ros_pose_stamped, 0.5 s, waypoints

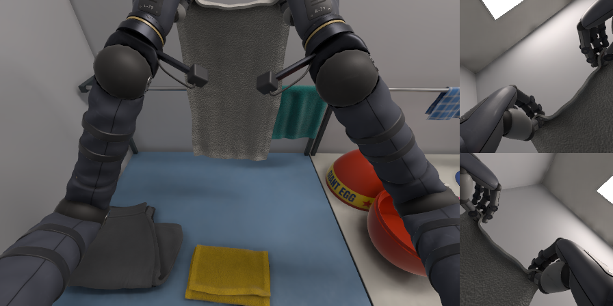R 602 -97 1463, 99 9 -10, 7 29 96, 0, tips 16 41 124, 22 53 126, 5 51 125, -13 47 122, -27 49 109. L 617 80 1464, 98 -17 -10, -6 24 -97, 0, tips 16 -43 123, 24 -55 125, 5 -53 124, -12 -49 121, -28 -50 109. Base. Head 0 42. Camera 134 0 1493, 74 0 -67, 0 -100 0
right_pose: {position: {x: 0.6021, y: -0.0972, z: 1.4625}, orientation: {x: 0.419, y: 0.611, z: 0.426, w: 0.519}}
right_gripper: {position: 0.0000}
right_thumb: {thumb_x: 0.0159, thumb_y: 0.0410, thumb_z: 0.1237}
right_index: {index_x: 0.0221, index_y: 0.0532, index_z: 0.1256}
right_middle: {middle_x: 0.0047, middle_y: 0.0506, middle_z: 0.1253}
right_ring: {ring_x: -0.0128, ring_y: 0.0471, ring_z: 0.1221}
right_little: {little_x: -0.0272, little_y: 0.0489, little_z: 0.1088}
left_pose: {position: {x: 0.6175, y: 0.0795, z: 1.4643}, orientation: {x: -0.410, y: 0.620, z: -0.459, w: 0.487}}
left_gripper: {position: 0.0000}
left_thumb: {thumb_x: 0.0164, thumb_y: -0.0431, thumb_z: 0.1227}
left_index: {index_x: 0.0243, index_y: -0.0549, index_z: 0.1254}
left_middle: {middle_x: 0.0051, middle_y: -0.0531, middle_z: 0.1243}
left_ring: {ring_x: -0.0125, ring_y: -0.0490, ring_z: 0.1213}
left_little: {little_x: -0.0277, little_y: -0.0505, little_z: 0.1095}
base: {forward: 0.0000, left: 0.0000, turn_left: 0.000}
head: {pan: 0.000, tilt: 0.734}

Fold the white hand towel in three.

right_pose: {position: {x: 0.6323, y: -0.0954, z: 1.4087}, orientation: {x: 0.426, y: 0.620, z: 0.420, w: 0.509}}
right_thumb: {thumb_x: 0.0193, thumb_y: 0.0731, thumb_z: 0.1064}
right_index: {index_x: 0.0192, index_y: 0.0340, index_z: 0.1165}
right_middle: {middle_x: 0.0048, middle_y: 0.0413, middle_z: 0.1196}
left_pose: {position: {x: 0.6446, y: 0.0819, z: 1.4096}, orientation: {x: -0.409, y: 0.632, z: -0.445, w: 0.485}}
left_gripper: {position: 0.0006}
left_thumb: {thumb_x: 0.0196, thumb_y: -0.0718, thumb_z: 0.1071}
left_index: {index_x: 0.0194, index_y: -0.0363, index_z: 0.1167}
left_middle: {middle_x: 0.0046, middle_y: -0.0461, middle_z: 0.1207}
left_ring: {ring_x: -0.0125, ring_y: -0.0494, ring_z: 0.1213}
left_little: {little_x: -0.0277, little_y: -0.0504, little_z: 0.1095}
